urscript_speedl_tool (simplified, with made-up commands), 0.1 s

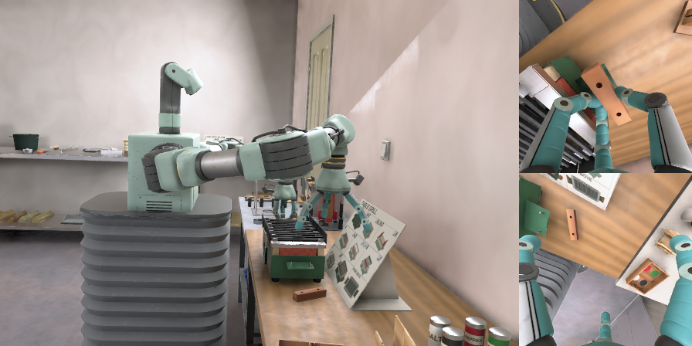R 192 267 1130, 0 100 1, 1 1 -100, 142, tips 0 -97 137, 84 49 137, -84 48 137. L 114 403 1755, 1 100 3, -7 -3 100, 16, tips 0 24 147, 6 -11 141, -5 -11 141. Base. Camera 517, 1 12 99, 100 -4 0

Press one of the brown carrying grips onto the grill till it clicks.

right: speedl(in_tool([0.000, 0.000, 0.000, 0.00, 0.00, 0.00]), a=5)
right: rq_move(0)
right: set_thumb([0.000, 0.000, 0.000])
right: set_index([0.000, 0.000, 0.000])
right: set_middle([0.000, 0.000, 0.000])
left: speedl(in_tool([0.000, 0.000, 0.000, 0.00, 0.00, 0.00]), a=5)
left: rq_move(253)
left: set_thumb([0.000, 0.000, 0.000])
left: set_index([0.000, 0.000, 0.000])
left: set_middle([0.000, 0.000, 0.000])
set_base([0.000, 0.000, 0.00])
